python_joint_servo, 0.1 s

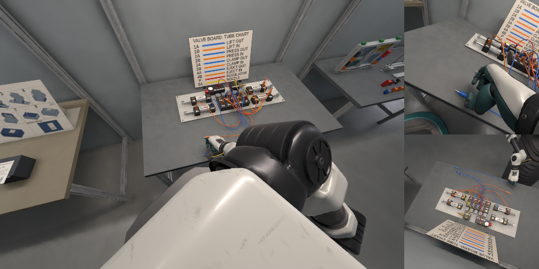R joints -52 16 132 -11 -40 55, 213 -273 39, 18 23 -96, 88 -47 5, 10, tips 17 29 106, 18 65 108, 7 43 75, -10 40 66, -21 39 60. Torso joints 429. Base. Head -45 60. Camera 36 -51 695, 35 -35 -87, -71 -71 0
arm.servo_j([-0.902, 0.277, 2.300, -0.189, -0.694, 0.968])
arm.gripper.move(0.010)
arm.move_thumb(0.017, 0.029, 0.106)
arm.move_index(0.018, 0.065, 0.108)
arm.move_middle(0.007, 0.043, 0.075)
arm.move_ring(-0.010, 0.040, 0.066)
arm.move_little(-0.021, 0.039, 0.060)
torso.move(0.429)
base.move(0.000, 0.000, 0.000)
head.move(-0.784, 1.047)

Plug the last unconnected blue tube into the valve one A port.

arm.servo_j([-0.895, 0.237, 2.280, -0.150, -0.693, 0.981])
arm.move_index(0.017, 0.064, 0.107)
arm.move_ring(-0.010, 0.040, 0.065)
arm.move_little(-0.022, 0.039, 0.059)
base.move(0.000, 0.000, -0.001)
